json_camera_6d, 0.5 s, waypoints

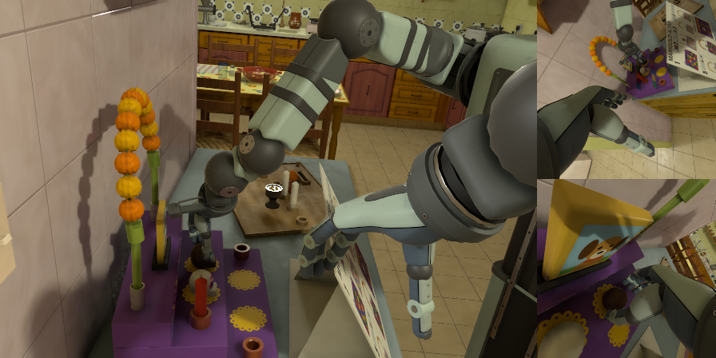R -125 123 863, -6 93 36, -40 -35 85, 52, tips 13 7 105, 18 71 105, 3 72 105, -10 72 103. L 84 92 386, -8 90 42, 65 37 -66, 81, tips 13 10 103, 18 -89 104, 3 -89 105, -11 -90 102. Base. Camera 614, 8 -91 -41
{"right": {"position": [-0.125, 0.123, 0.863], "rotation": [-0.914, 0.093, -0.396, -0.402, -0.350, 0.846], "gripper": 0.052, "thumb": [0.013, 0.007, 0.105], "index": [0.018, 0.071, 0.105], "middle": [0.003, 0.072, 0.105], "ring": [-0.010, 0.072, 0.103]}, "left": {"position": [0.084, 0.092, 0.386], "rotation": [0.754, -0.219, 0.620, 0.652, 0.366, -0.664], "gripper": 0.081, "thumb": [0.013, 0.010, 0.103], "index": [0.018, -0.089, 0.104], "middle": [0.003, -0.089, 0.105], "ring": [-0.011, -0.090, 0.102]}, "base": [0.000, 0.000, 0.000]}

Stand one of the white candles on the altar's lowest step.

{"right": {"position": [-0.097, 0.024, 0.877], "rotation": [-0.850, 0.152, -0.505, -0.524, -0.348, 0.777], "gripper": 0.052, "thumb": [0.013, 0.006, 0.105], "index": [0.018, 0.071, 0.105], "middle": [0.004, 0.072, 0.105], "ring": [-0.010, 0.073, 0.103]}, "left": {"position": [0.084, 0.092, 0.385], "rotation": [0.754, -0.218, 0.620, 0.652, 0.366, -0.664], "gripper": 0.081, "thumb": [0.013, 0.010, 0.103], "index": [0.018, -0.089, 0.104], "middle": [0.003, -0.089, 0.105], "ring": [-0.011, -0.090, 0.102]}, "base": [0.000, 0.000, 0.000]}
